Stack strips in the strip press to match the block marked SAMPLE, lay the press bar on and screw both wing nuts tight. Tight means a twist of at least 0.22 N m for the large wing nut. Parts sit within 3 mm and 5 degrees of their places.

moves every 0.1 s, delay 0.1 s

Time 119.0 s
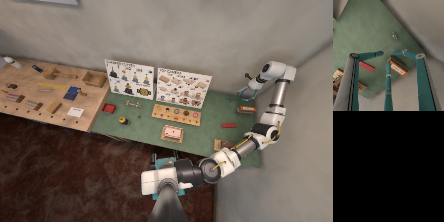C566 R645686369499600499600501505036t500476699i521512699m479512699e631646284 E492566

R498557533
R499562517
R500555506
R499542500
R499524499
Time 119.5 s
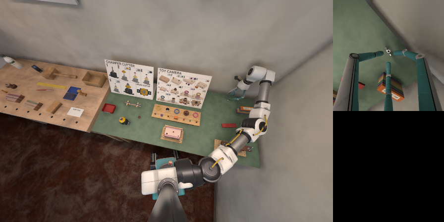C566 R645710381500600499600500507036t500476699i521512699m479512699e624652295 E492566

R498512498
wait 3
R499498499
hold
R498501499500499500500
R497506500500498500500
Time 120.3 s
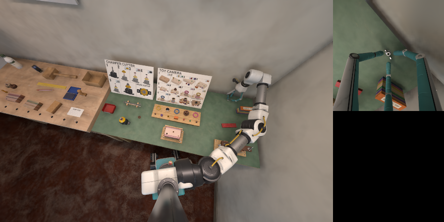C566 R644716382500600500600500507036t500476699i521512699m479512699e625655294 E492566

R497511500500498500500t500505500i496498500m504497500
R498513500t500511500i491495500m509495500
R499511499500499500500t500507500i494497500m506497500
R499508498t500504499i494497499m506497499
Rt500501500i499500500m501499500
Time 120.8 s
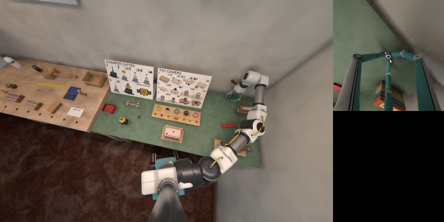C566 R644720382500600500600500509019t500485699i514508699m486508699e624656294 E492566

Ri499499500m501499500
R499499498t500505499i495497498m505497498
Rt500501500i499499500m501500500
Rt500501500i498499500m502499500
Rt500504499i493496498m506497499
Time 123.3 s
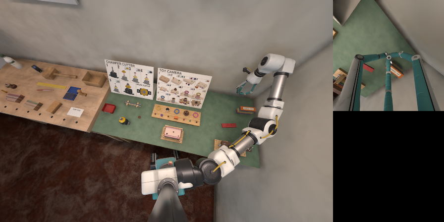C566 R640678370501600501600499510010t500490698i511506699m490505698e629641288 E492566

R476500448e519505456
R484500469e510503475
R491500485
R494500490
R495499490
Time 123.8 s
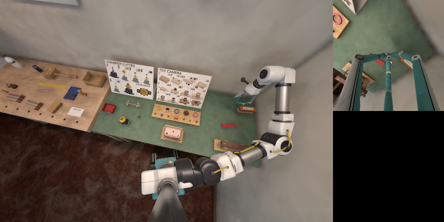C566 R631678352500600500600500510010t500490698i511506699m490505698e637643270 E492566

R496498489
R495498490
R495499490t500505499i489495496m509498497
R495499490
R495499489
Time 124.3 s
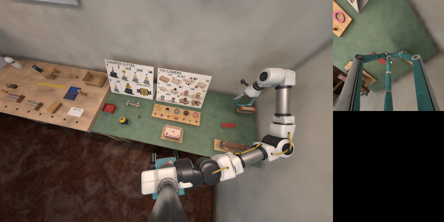C566 R629678348500600500600500510010t500490698i511506699m490505698e638643267 E492566

R495498489
R495498490
R495498490t500504499i491495497m508498498e501502493
R495498490i491496497e501502493
R495499489500501500500e502503492
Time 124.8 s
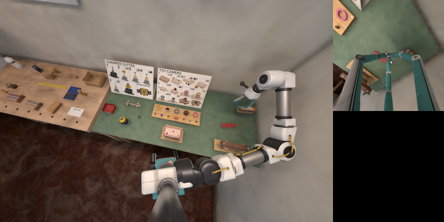C566 R628678344500600500600500510010t500490699i511507699m490506698e639644264 E492566

R495499491t500503499i492496497m507499498e501502494
R496499493t500501499i494497497m505500498e501502495
R497498496i495498498m504500499e500501498
R498498497t500500499e500501499
Rt500504499i490495497m508498498e500501499
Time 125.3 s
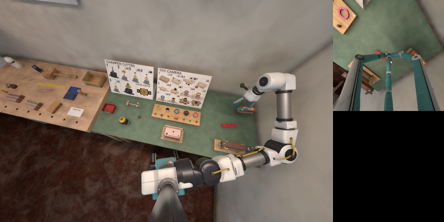C566 R626678340500600500600500509011t500489699i511507699m490506699e640644261 E492566

Rt500505499i489494496m509497497e500500499
Rm509497497e500500500
Re500500500
Re500501500
Re500501500
Re500501499
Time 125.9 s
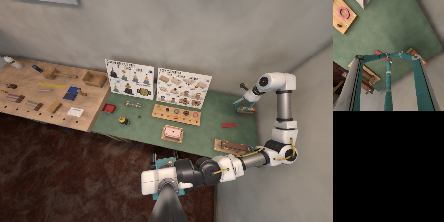C566 R626678340500600500600500509010t500490699i511507699m490506699e640644261 E492566

Re500500499
Re500500499
Re500500500
Re500500499
Re500500499
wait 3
Rt500504499i490495496m509498497
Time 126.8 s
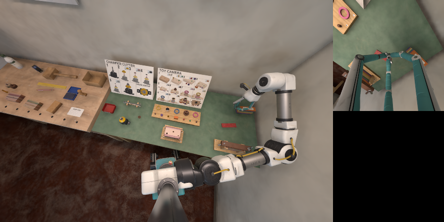C566 R626678340500600500600500509010t500490699i511507699m490506699e640644261 E492566

hold
hold
R497503494
R495506489t500503499i491496497m508498498
R494508485m507498498
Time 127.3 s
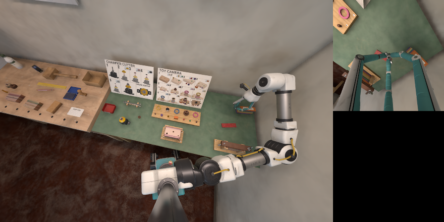C566 R626679339500600500600500509010t500490699i511507699m490506699e640644260 E492566

R490513477
R485521466t500502499i492496497
R479523452
R475518441e503492438
R472509435t500504499i489495496m509498497e500486434
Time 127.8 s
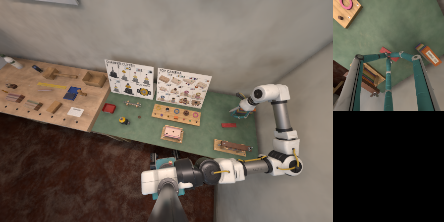C566 R620687326500600500600500509011t500489699i511507699m490506699e642646248 E492566

R471500432t500505499m509497497e495474431
R470492431500499501500i489494496e488464428
R470487433499498501500i490495497e482457428
R470485437499496501500t500503499i491496497m508498497e479465434
R472484440499495500500t500501499i493497497m506499498e475471437
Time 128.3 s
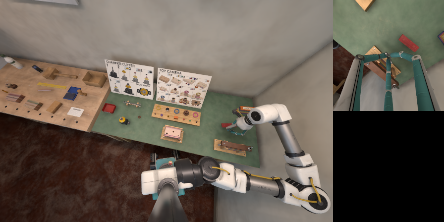C566 R608686297500600500599500510010t500490699i511507699m490506699e639635219 E492566

R476486450500495500500i494497498m505499499e475480446
R482489460e479488457
R487492474499498501500t500504499i490495496m508498497
R493495486499499501500t500505499i488494496m509497497
R497498494
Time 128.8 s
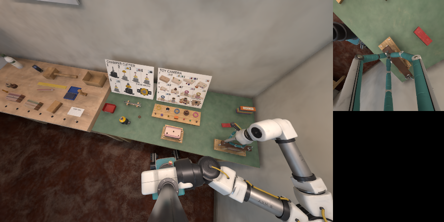C566 R600681279501600500599499516011t500489699i511507699m491506699e630626198 E492566

Rm509497497
Rt500504499i491495497m508498497
Rt500503499i492496497m507499498
Rt500502499i493496497m505499498
Rt500501500i494497498
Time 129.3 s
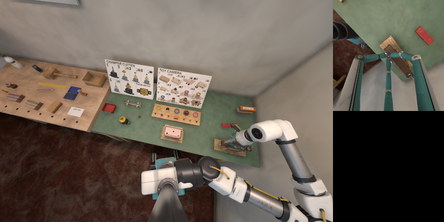C566 R600681278500600500599500516011t500489699i511507699m491506699e630626196 E492566

hold
Rt500504498i490495496m508498497
R499499501m507498498
Rt500504499
Rt500505499i489494496m508498497
